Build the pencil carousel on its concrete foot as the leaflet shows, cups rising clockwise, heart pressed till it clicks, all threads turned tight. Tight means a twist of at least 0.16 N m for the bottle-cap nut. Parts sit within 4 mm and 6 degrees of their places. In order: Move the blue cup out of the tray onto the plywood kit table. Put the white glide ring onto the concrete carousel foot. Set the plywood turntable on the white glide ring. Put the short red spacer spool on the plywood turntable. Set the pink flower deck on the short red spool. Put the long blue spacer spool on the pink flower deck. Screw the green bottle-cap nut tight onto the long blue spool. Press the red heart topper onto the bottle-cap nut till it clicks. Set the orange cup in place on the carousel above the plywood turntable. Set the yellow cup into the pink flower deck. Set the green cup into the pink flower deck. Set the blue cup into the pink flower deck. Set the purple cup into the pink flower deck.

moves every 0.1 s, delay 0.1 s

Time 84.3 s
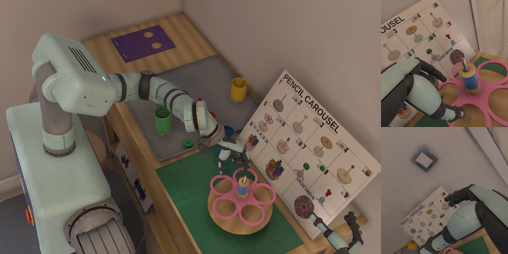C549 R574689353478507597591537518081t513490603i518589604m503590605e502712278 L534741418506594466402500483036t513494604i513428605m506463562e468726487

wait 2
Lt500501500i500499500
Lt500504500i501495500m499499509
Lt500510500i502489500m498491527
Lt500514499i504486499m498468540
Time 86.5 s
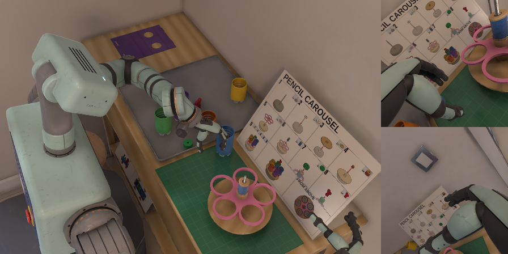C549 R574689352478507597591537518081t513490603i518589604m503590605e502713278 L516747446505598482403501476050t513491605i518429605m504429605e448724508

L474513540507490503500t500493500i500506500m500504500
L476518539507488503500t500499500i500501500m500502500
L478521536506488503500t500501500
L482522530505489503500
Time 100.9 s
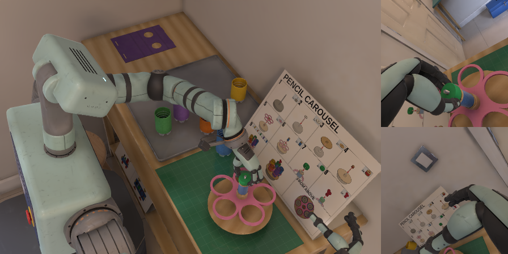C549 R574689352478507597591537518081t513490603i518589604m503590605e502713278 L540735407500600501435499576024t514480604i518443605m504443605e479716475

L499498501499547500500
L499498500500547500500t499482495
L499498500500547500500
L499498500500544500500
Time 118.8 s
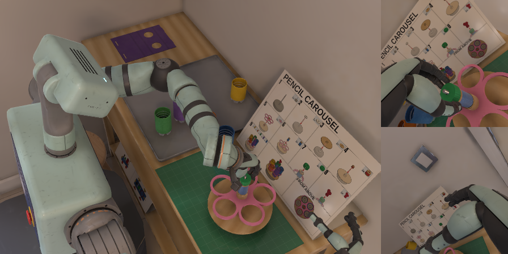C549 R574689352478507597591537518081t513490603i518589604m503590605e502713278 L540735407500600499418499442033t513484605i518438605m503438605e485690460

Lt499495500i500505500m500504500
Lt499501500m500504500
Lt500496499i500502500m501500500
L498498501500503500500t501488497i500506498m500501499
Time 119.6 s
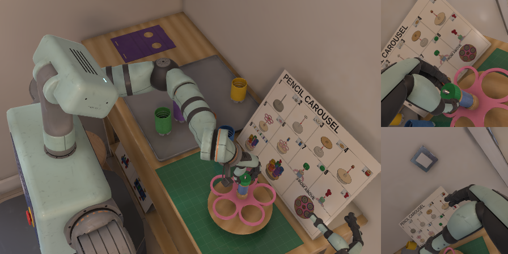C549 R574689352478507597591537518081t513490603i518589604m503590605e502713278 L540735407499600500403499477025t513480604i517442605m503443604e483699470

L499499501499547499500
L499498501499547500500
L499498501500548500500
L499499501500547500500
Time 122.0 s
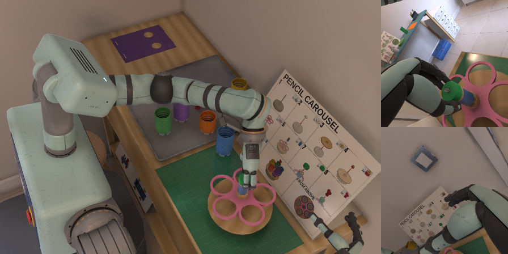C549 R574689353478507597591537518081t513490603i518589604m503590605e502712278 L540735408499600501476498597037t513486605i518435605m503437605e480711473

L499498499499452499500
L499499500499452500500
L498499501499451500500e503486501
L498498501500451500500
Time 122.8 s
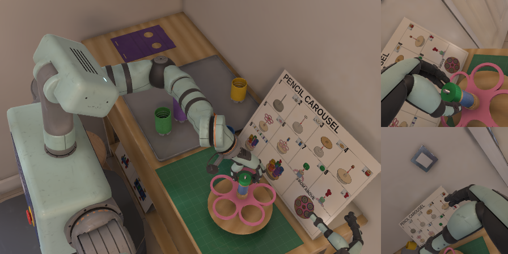C549 R574689352478507597591537518081t513490603i518589604m503590605e502713278 L540736407499600499400499493038t513486605i518436605m503436605e482699472

L498497501500490499500
L498498501500498500500
hold
Lt500496500i500503500m500502501
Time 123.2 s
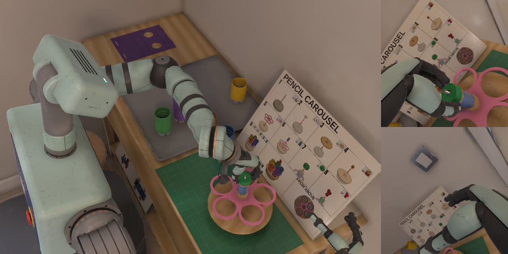C549 R574689352478507597591537518081t513490603i518589604m503590605e502713278 L540735408500600500405500468038t513486605i518436605m503436605e483694468

L498499499500499501500t500494500i500505500m500504501
L498499500500498501500i500505500m500505500
Lt500495500i500506500m500506500
Lt500499500i500501500m500501500
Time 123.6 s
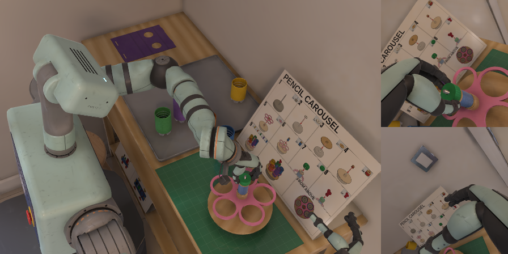C549 R574689352478507597591537518081t513490603i518589604m503590605e502713278 L540735407499600500406499467029t513482605i518440605m503440605e484694467

Lt500493498i499504499m500501499
Lt501486496i499508497m500503498
Lt501481495i499511497m501505498
L499498500500503500500
L499498501500519500500t501481495i500511497
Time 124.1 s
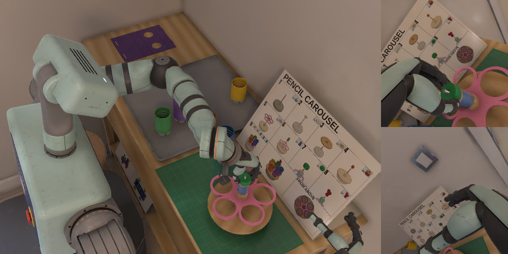C549 R574689352478507597591537518081t513490603i518589604m503590605e502713278 L540735407499600500406499467025t513480604i518442605m503442604e484694467

L499498501500537500500m500504499
L499499501500545500500
L499499501500546499500
L499498501499546499500
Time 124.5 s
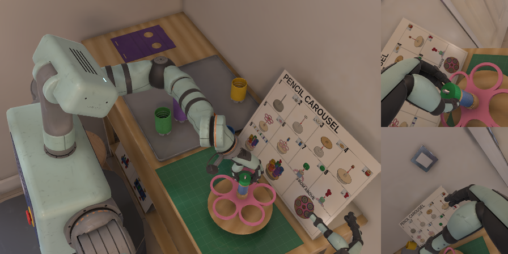C549 R574689353478507597591537518081t513490603i518589604m503590605e502713278 L540735407499600501401498512025t514480604i518442605m504442604e481701475

L499498501499546500500
L499499501500546500500
L499499500500547500500e502514488
L499499500499547500500
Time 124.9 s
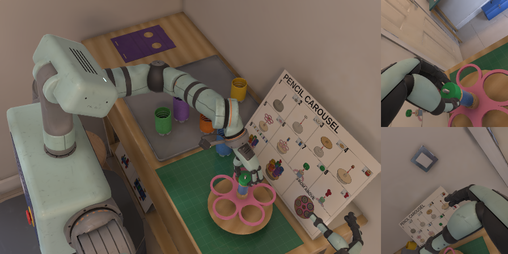C549 R574689352478507597591537518081t513490603i518589604m503590605e502713278 L540736407499600501431498573025t514479604i518442605m503442604e479709478

L499499500499546500500
L499499500500546499500
L499499500500543499500
L499499500499527500500
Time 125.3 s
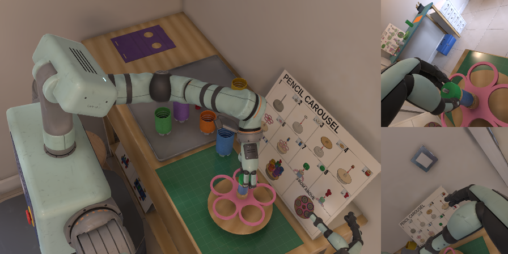C549 R574689352478507597591537518081t513490603i518589604m503590605e502713278 L540736408500600501502499600025t514479604i518442605m503442605e483708464

hold
L499499500500502500500t499483495i499512497
hold
hold
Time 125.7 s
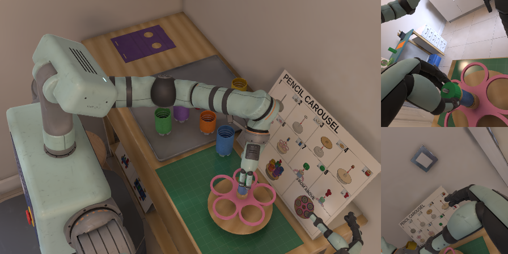C549 R574689353478507597591537518081t513490603i518589604m503590605e502713278 L540736408500600500518500598025t514479604i518442605m503442604e484707462

L499499500500501500500t499487497i499509498m500503499
L499499500500502500500t500495499i500503499m500501499
Lt500501500i500499500m500499500
L498499500500498500500t500501500i500499500
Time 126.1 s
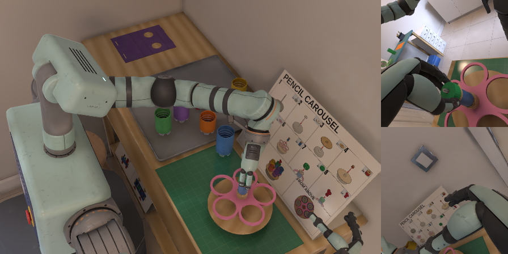C549 R574689352478507597591537518081t513490603i518589604m503590605e502713278 L540736408500600500520500598025t514480604i518441605m503442604e484707461

L498499500500481500500t500502500i500498500m500498500
L499498501500462499500t500502500i500498500m500497500
L498498501500455499500t500504500i500495500m500495500
L497498501500454500500t499504500m500496501
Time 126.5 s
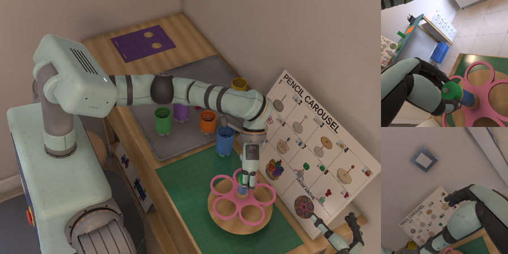C549 R574689352478507597591537518081t513490603i518589604m503590605e502713278 L540736408500600501482499598031t514482604i518439605m503439604e481710473

L498498500499454500500e492498519
L499498499499454500500
L499499500499454500500t499501500m500499500
L499499501500454500500i499500500
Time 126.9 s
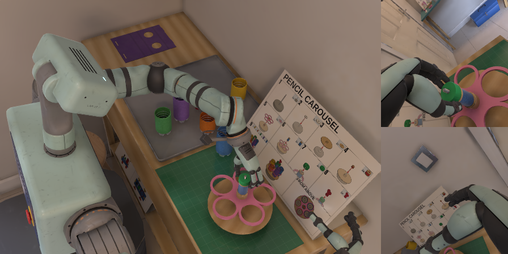C549 R574689352478507597591537518081t513490603i518589604m503590605e502712278 L540736407499600501428499570038t514486605i518435605m503436605e479708479

L498498500500453500500t499500500e508481487
L498498500500453500500
L499498500500454500500
L499498500500457499500
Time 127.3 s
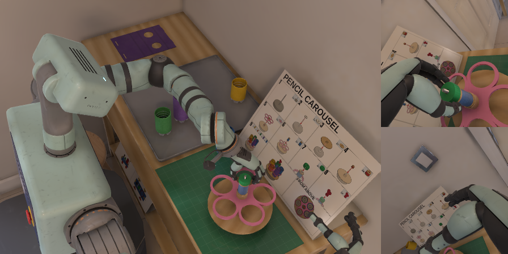C549 R574689352478507597591537518081t513490603i518589604m503590605e502713278 L540736407499600500400499506038t513486605i517435605m503435605e481699474

L499498500500473499500
L498498501500490500500
L498498501
hold
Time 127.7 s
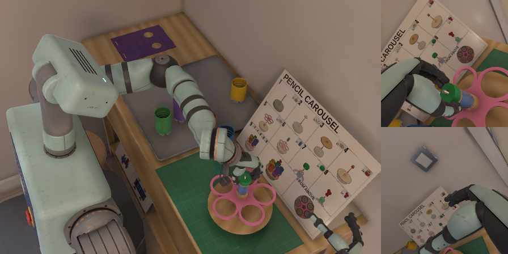C549 R574689352478507597591537518081t513490603i518589604m503590605e502712278 L540736407500600500406500465038t513486605i517435605m503435605e484692466

L498498500500500500500t500497500i500502500m500503500
L498498500500499500500t500495500i500505500m500505500
L499499500500498499500t500495500
Lt500495500i500505500m500505500
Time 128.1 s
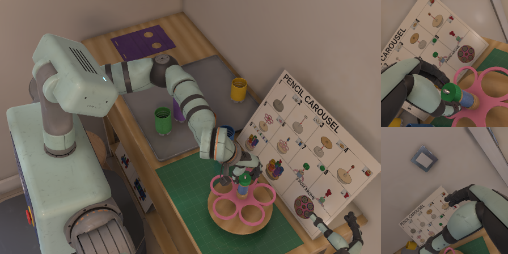C549 R574689352478507597591537518081t513490603i518589604m503590605e502712278 L540736407500600500407500464032t513483605i517438605m503439605e484692466

Lt500501500i500505500m500505500
Lt500498500i500501500m501500500
Lt501492498i500503499m500501499
Lt501487497i500505499m500501499
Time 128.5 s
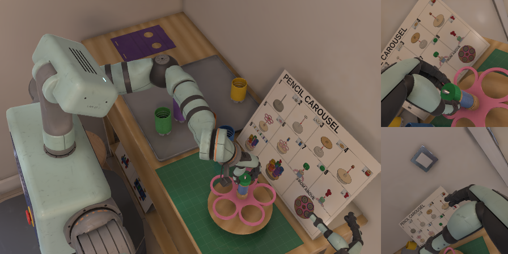C549 R574689352478507597591537518081t513490603i518589604m503590605e502712278 L540736407500600500407500463029t513483605i517442605m504442605e484692466

L498498501500503500500t501490498i500504499
L499498501500519500500t500490498i500505499
L499498501500536500500t500489497i500507498m500503499
L499498502500544500500t500486497i500508498
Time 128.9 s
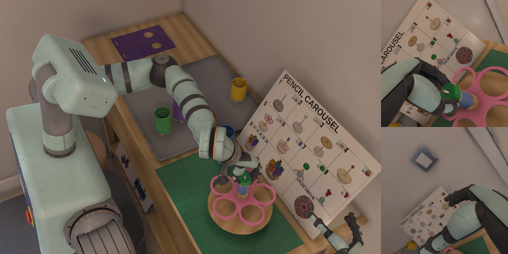C549 R574689352478506597591537518081t513490603i518589604m503590605e502712278 L540736407500600500403500475026t513481604i518442605m503442605e483694469

L499498501500547500500t500484496i500509498m500504499
L499498501499547500500t500483495i499510497
L499498501499546500500t500482495i499511497m500505499
L500498501499546499500t500480494i499513496m501507498
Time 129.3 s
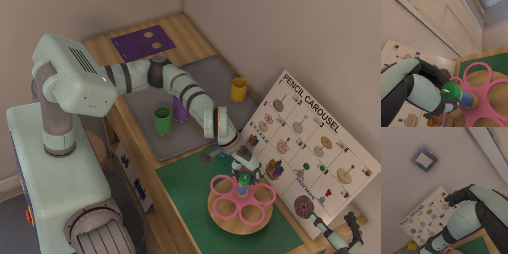C549 R574689352478507597591537518081t513490603i518589604m503590605e502712278 L540736407499600500409499542025t514480604i518442605m503442605e479704479

L500498501499546500500
L500498501500546500500t499480494
L500498501500546500500
L499497501499546500500
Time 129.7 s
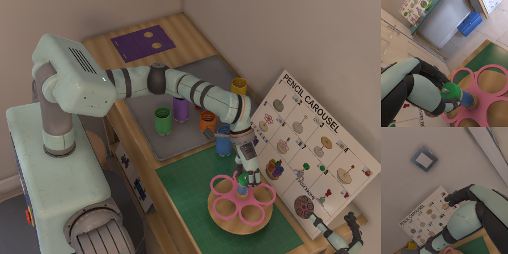C549 R574689352478507597591537518081t513490603i518589604m503590605e502712278 L540736407500600501458499591024t515480604i517442605m504443605e479709476

L499497500499543500500
L499497500500527499500
L498497500500510499500t498481494
hold
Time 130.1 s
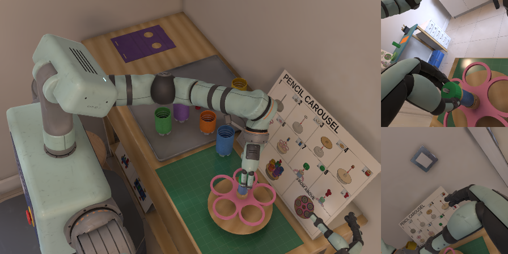C549 R574689352478507597591537518081t513490603i518589604m503590605e502712278 L540736407500600500513500599024t515479604i517442605m504443605e484707464

hold
L499498501500501500500t498485496i500510497m500504498
L499498501500502500500t499495499i500504499m500502499
Lt500501500i500499500m500499500
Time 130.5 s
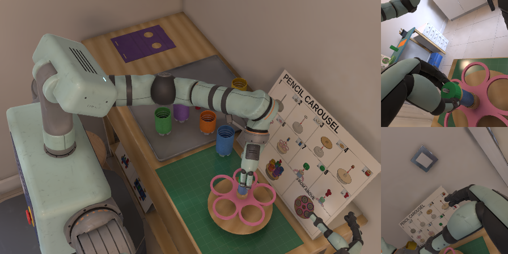C549 R574689352478507597591537518081t513490603i518589604m503590605e502712278 L540736407500600500516500599024t514479604i517442605m504443605e484706463

L499497500500497500500t500502500m500499500
L498498500500479500500t500502500i500498500m500498500
L498498501500461500500t500502500i500498500m500498500
L497498501500453500500t500504500i500495500m500495500e488509531
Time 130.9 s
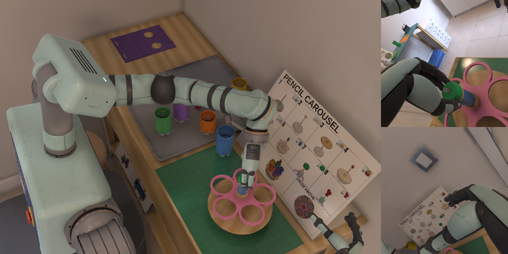C549 R574689352478506597591537518081t513490603i518589604m503590605e502713278 L540736407500600501495499600029t514482604i518439605m504441605e481708471

L497498501500452500500t499504500m500495500
L498498500499452500500
L499499499499452500500
L499499500499451500500e502484501
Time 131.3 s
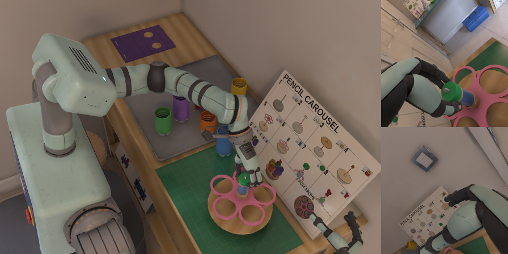C549 R574689352478507597591537518081t513490603i518589604m503590605e502713278 L540736408499600501429499571038t514486604i518435605m504436605e478705480

L499498501500451500500t499500500
L499498500500451500500
L499498500500451499500
L498498500500451499500
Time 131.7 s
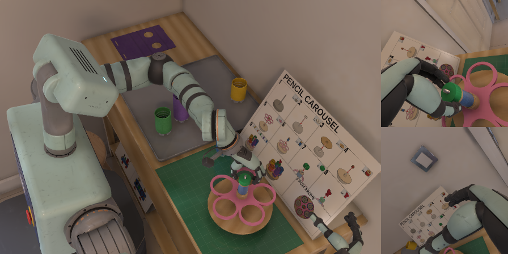C549 R574689352478507597591537518081t513490603i518589604m503590605e502713278 L540736407499600500400499504038t513486604i518435605m504436605e482695473

L498498500500451500500
L499498500500451501500
L499498500500454500500
L498497500501471500500
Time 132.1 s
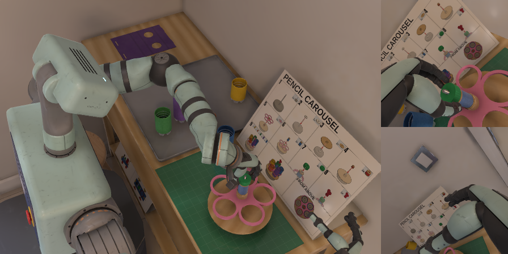C549 R574689352478507597591537518081t513490603i518589604m503590605e502713278 L540736407500600499423499436038t513486604i518435605m504436605e485683455

hold
L498498501500499500500
hold
hold
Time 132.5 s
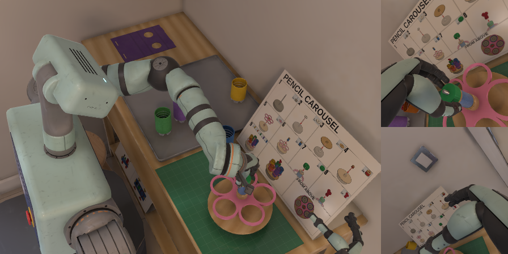C549 R574689352478507597591537518081t513490603i518589604m503590605e502712278 L540735407500600500435500424038t513486604i518435605m504436605e485682452

hold
hold
L499499501
hold
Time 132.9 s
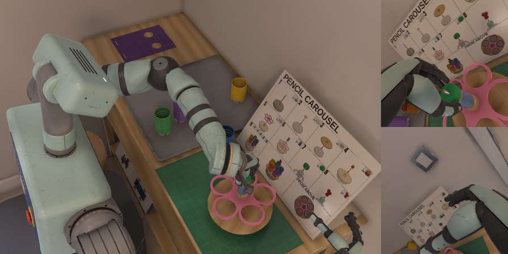C549 R574689352478507597591537518081t513490603i518589604m503590605e502713278 L540735407500600500435500424038t513486604i518435605m504436605e485682452

hold
hold
hold
L498498500500499500500t500495500i500505500m500504500
L497498500500498500500
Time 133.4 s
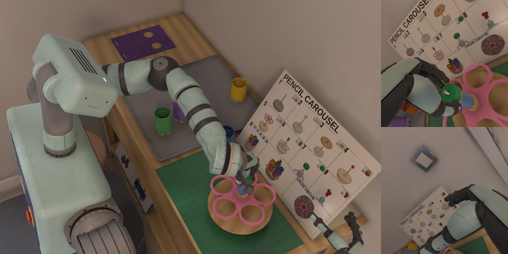C549 R574689352478507597591537518081t513490603i518589604m503590605e502712278 L540736408500600500435500424038t513486604i518435605m504436605e485682452

Lt500495500m500504500
Lt500496500i500504500m500504500
Lt500501500i500504500m500504500
Lt499500500i500502500m500501500
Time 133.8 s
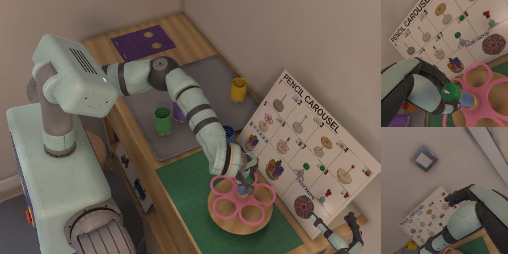C549 R574689352478507597591537518081t513490603i518589604m503590605e502713278 L540736407500600500437500423029t513482605i518440605m504440605e485681452

Lt500492498i500503499
L499499500500503499500t501483496i500507498m500502499
L498499500500522500500t502478494i500511497m500505498
L498498501499542500500t502481494
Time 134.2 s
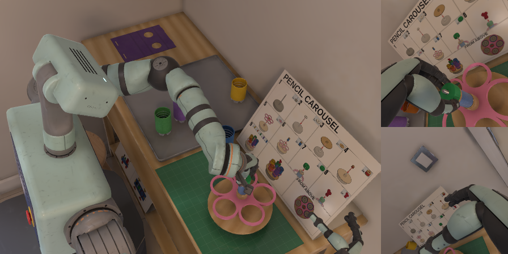C549 R574689352478506597591537518081t513490603i518589604m503590605e502712278 L540736407500600500426500433025t512479604i518441605m504442605e485683456

L499498502499550500500t502481495i499513497m500506499
L499498502500552500500
L499498501500552500500
L499499500499552500500t501481494m500505498
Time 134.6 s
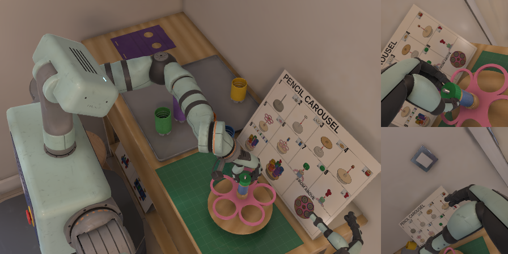C549 R574689353478507597591537518081t513490603i518589604m503590605e502712278 L540736407499600500400499494024t514479604i517442605m504443605e482694471

L499499501499553500500
L499498501499553500500
L499498501499552500500t500482494
L499498500499552500500
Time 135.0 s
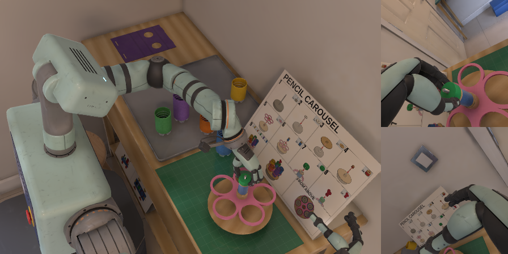C549 R574689352478507597591537518081t513490603i518589604m503590605e502713278 L540736408499600501426499568024t515479604i517441605m503443605e478705480

L499498500500553500500
L499498500500553500500
L499498500499553500500
L499498500499549501500t498482495i500514496
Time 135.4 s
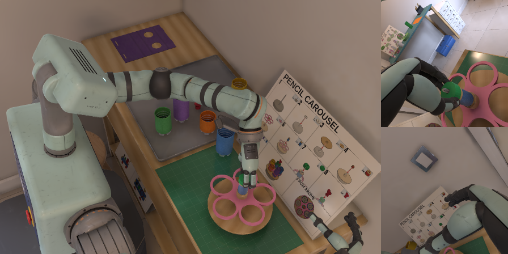C549 R574689352478507597591537518081t513490603i518589604m503590605e502713278 L540736408500600501497499600024t515478604i517441605m503443605e481708471

L498498500500530500500
L498498500500511500500
hold
hold
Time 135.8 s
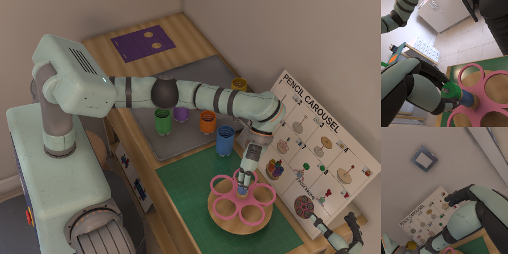C549 R574689352478507597591537518081t513490603i518589604m503590605e502713278 L540736408500600499534501594024t514479604i518441605m503443605e485703457

L498498500501501500500t498487497i500510498m500504499
L498498500501502500500t500496499i500504499m500502499
Lt500501500i500499500m500499500
L499498500500497500500i500499500m500499500
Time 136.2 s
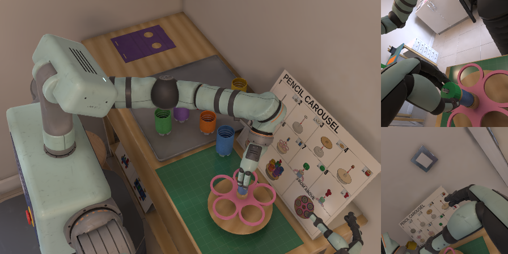C549 R574689352478507597591537518081t513490603i518589604m503590605e502713278 L540736408500600500536500593026t514480604i518440605m503442605e485703456

L499498500500478500500t500502500i500498500m500498500
L498498501500457500500t500502500i500498500m500497500
L497498501500449500500t500506500i500495500m500495500
L497498501499448500500i500495500e487507535
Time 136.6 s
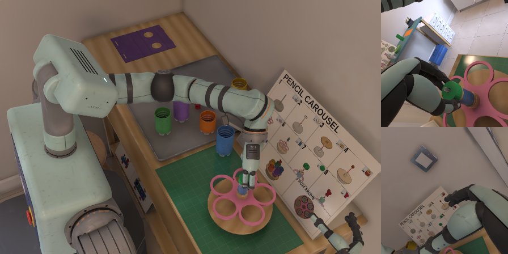C549 R574689352478507597591537518081t513490603i518589604m503590605e502713278 L541736408500600501493499600031t514482604i518438606m503440605e483707467

L497498500499447500500t499504500i500497500m500497500
L498498499499447500500t499501500i500500499
L499499499499448500500i500501500e499483506
L499499500499448500500m500499500
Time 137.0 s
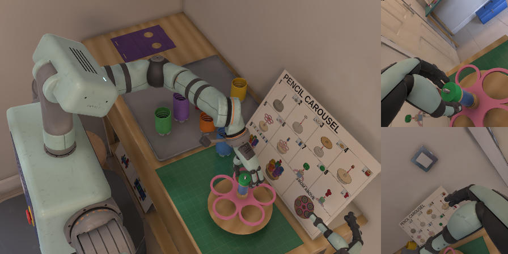C549 R574689352478507597591537518081t513490603i518589604m503590605e502713278 L540736407499600500417499556038t513486605i518435605m503436605e478703480

L499498500500447500500
L499498500500447500500
L498498500500447499500
L498498500500447500500
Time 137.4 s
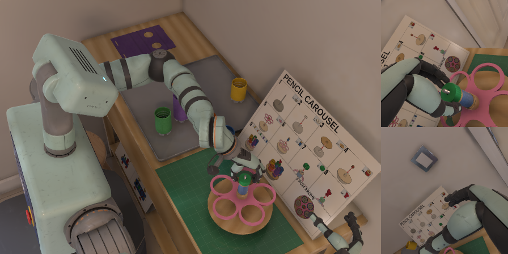C549 R574689352478507597591537518081t513490603i518589604m503590605e502713278 L540736407499600499401499490038t513486605i518435606m503435605e481694474

L499498500500447500500
L499498501501451500500
L498497501501469500500
hold
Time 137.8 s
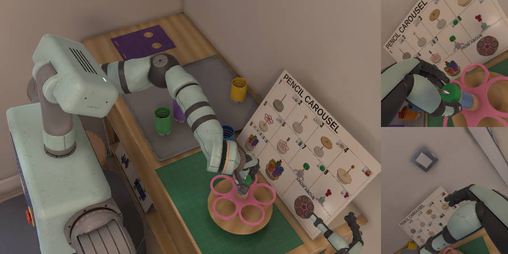C549 R574689352478506597591537518081t513490603i518589604m503590605e502712278 L540736407500600500435500424038t513486605i518435606m503435605e484680452

hold
hold
hold
hold
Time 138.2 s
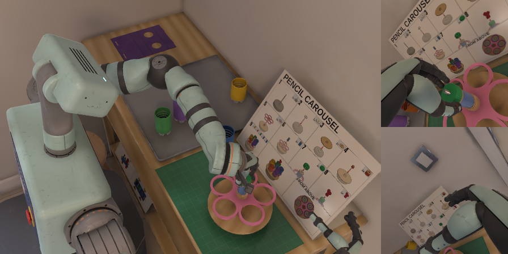C549 R574689353478507597591537518081t513490603i518589604m503590605e502712278 L540736408500600500436500423038t513486605i518435606m503435605e484680452

L499498498500499500500t500495500i500505500m500504500
L499499499500498500500
L498499500500498500500t500495500i500506500m500504500
Lt500495500i500506500m500504500
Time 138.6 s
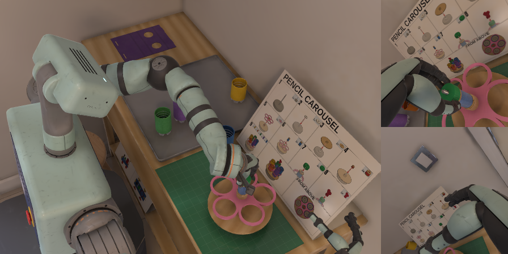C549 R574689352478507597591537518081t513490603i518589604m503590605e502712278 L540736407500600500438500422030t513482605i518440606m503439605e484680451

Lt500496500i500504500m500504500
Lt499500500i500502500m500502501
Lt500493498i500506498m500501499
L498498501500504500500t501485496i499511497m500503499
L498499500500522500500t502479494i499514496m500505498
